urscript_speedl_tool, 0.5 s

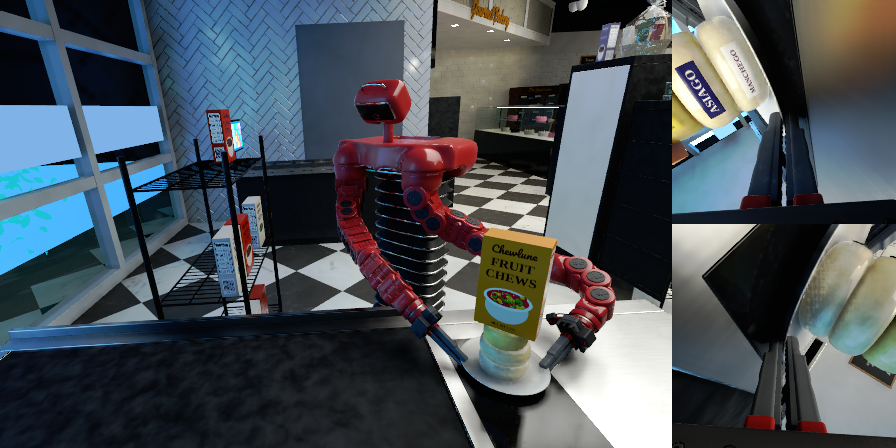R 284 606 680, 58 44 -68, 52 -85 -11, 3. L 477 608 647, -79 40 -47, 49 86 -10, 3. Camera 1508, -2 33 94, 100 5 0

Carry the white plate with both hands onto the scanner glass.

speedl(in_tool([-0.007, -0.006, -0.003, 0.01, -0.01, 0.01]), a=5) # right
rq_move(255) # right
speedl(in_tool([0.000, 0.002, -0.002, 0.00, 0.00, 0.01]), a=5) # left
rq_move(255) # left
